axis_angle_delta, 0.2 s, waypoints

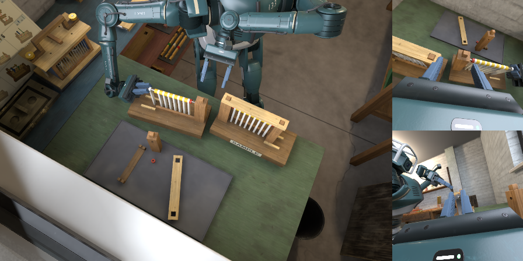R 252 -444 1021, 45 72 53, 85 -52 -2, 15. L 326 -203 1101, 63 -40 -66, -52 -85 2, 68. Base. Camera 825 -390 1907, -37 10 -92, 22 98 1

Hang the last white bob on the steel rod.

right position: 1.1 1.8 0.0; rotation: -0.06 0.96 0.26 0.2; gripper: 0.0
left position: 0.0 0.0 0.0; rotation: 0.24 0.76 -0.61 0.1
base: 0.0 0.0 0.0
